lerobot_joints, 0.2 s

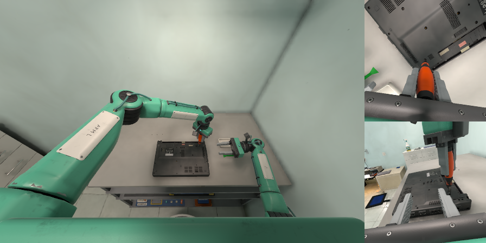R joints 10 18 6 79 -81 99 -90, 525 -229 119, 0 99 -12, 100 1 0, 50. L joints 85 -5 -115 66 96 -66 27, 595 -118 126, 0 0 -100, 70 71 0, 26. Torso joints 767. Base. Head 0 46. Camera 135 -2 759, 69 0 -72, 0 -100 0
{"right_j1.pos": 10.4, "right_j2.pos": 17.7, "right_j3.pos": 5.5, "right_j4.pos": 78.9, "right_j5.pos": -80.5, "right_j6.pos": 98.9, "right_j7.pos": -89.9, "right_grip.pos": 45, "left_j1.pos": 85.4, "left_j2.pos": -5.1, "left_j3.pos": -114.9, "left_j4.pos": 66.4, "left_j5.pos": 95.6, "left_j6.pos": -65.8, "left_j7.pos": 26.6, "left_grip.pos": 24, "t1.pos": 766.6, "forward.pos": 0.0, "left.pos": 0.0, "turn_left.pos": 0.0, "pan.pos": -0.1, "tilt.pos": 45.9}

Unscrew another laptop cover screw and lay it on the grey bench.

{"right_j1.pos": 10.5, "right_j2.pos": 17.7, "right_j3.pos": 5.5, "right_j4.pos": 78.6, "right_j5.pos": -80.6, "right_j6.pos": 98.9, "right_j7.pos": -90.1, "right_grip.pos": 45, "left_j1.pos": 85.2, "left_j2.pos": -5.4, "left_j3.pos": -115.8, "left_j4.pos": 65.9, "left_j5.pos": 96.1, "left_j6.pos": -64.6, "left_j7.pos": 57.3, "left_grip.pos": 0, "t1.pos": 767.7, "forward.pos": -0.1, "left.pos": -0.2, "turn_left.pos": 0.0, "pan.pos": -0.1, "tilt.pos": 45.9}
